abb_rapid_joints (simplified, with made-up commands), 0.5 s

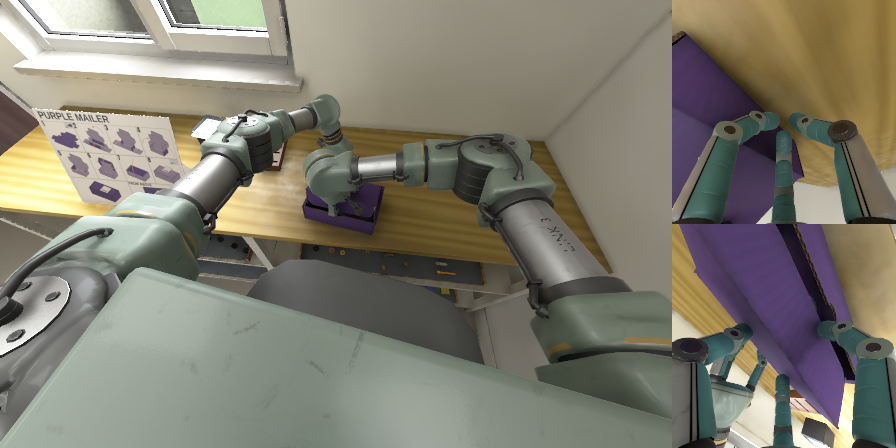R joints 81 -6 -106 89 82 -98 15, 508 119 116, 49 -2 -87, -41 88 -25, 77, tips 0 -45 147, 42 23 147, -41 21 146. L joints 74 14 -91 37 128 -80 -141, 645 121 58, -1 -35 -94, 100 0 -1, 13, tips 0 15 147, 12 -7 147, -12 -7 146. Torso joints 420. Base. Head 15 59. Camera 92 19 659, 49 13 -86, 26 -97 0
T_ROB_R: MoveAbsJ [81.0,-6.4,-105.9,89.0,81.5,-98.0,15.2], v10, fine, tool0;
T_ROB_R: g_MoveTo 76.6;
T_ROB_R: Set_thumb [0.0,-45.2,146.6];
T_ROB_R: Set_index [41.8,23.4,147.5];
T_ROB_R: Set_middle [-40.7,21.3,146.4];
T_ROB_L: MoveAbsJ [73.6,14.4,-91.3,36.5,127.8,-79.8,-141.2], v10, fine, tool0;
T_ROB_L: g_MoveTo 12.8;
T_ROB_L: Set_thumb [0.0,14.6,146.7];
T_ROB_L: Set_index [12.2,-7.4,146.6];
T_ROB_L: Set_middle [-12.4,-7.3,146.3];
Set_torso [420.3];
Set_base [0.0,0.0,0.0];
Set_head [15.0,59.1];

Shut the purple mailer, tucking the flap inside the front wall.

T_ROB_R: MoveAbsJ [79.8,-5.8,-100.1,80.5,99.9,-95.7,0.2], v80, fine, tool0;
T_ROB_R: g_MoveTo 72.6;
T_ROB_R: Set_thumb [0.0,-45.3,146.5];
T_ROB_R: Set_index [37.0,22.1,146.4];
T_ROB_R: Set_middle [-37.0,23.5,146.5];
T_ROB_L: MoveAbsJ [73.6,14.6,-91.4,36.9,127.7,-79.7,-141.0], v10, fine, tool0;
T_ROB_L: g_MoveTo 13.4;
T_ROB_L: Set_thumb [0.0,14.8,146.0];
T_ROB_L: Set_index [12.2,-8.1,146.6];
T_ROB_L: Set_middle [-12.6,-7.2,146.3];
Set_base [-0.2,0.0,0.0];
Set_head [14.9,59.1];
